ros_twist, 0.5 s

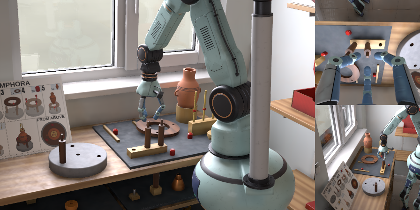R 272 -271 173, -1 1 -100, 100 2 -1, 38, tips 0 -27 147, 24 14 147, -24 13 146. Base. Camera 166 1370 830, 4 -94 -35, -100 -6 4

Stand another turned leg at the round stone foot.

twist: {linear: {x: 0.000, y: 0.000, z: -0.130}, angular: {x: -0.01, y: -0.01, z: -0.02}}
gripper: {position: 0.039}
thumb: {thumb_x: 0.000, thumb_y: 0.000, thumb_z: 0.000}
index: {index_x: 0.000, index_y: 0.000, index_z: 0.000}
middle: {middle_x: 0.000, middle_y: 0.000, middle_z: 0.000}
cmd_vel: {linear: {x: 0.000, y: 0.000}, angular: {z: 0.000}}
